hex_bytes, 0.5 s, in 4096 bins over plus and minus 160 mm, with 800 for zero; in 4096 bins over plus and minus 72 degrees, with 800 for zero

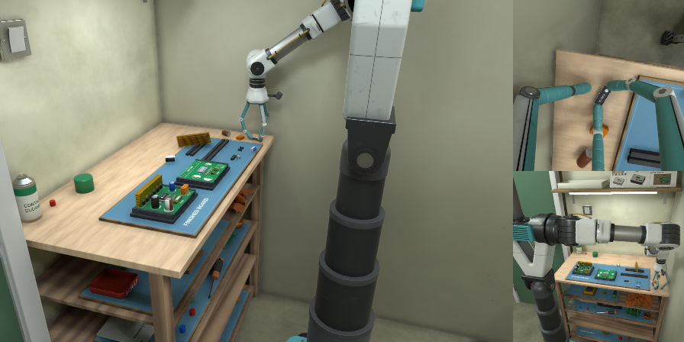R 20 555 1504, 3 100 4, -59 5 -80, 30, tips 0 -19 199, 20 10 199, -20 11 199. Base. Camera 567, 1 42 91, 100 -3 0

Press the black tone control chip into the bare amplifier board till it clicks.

7F97F5733800800800EA5800800800800800800800800800800800800
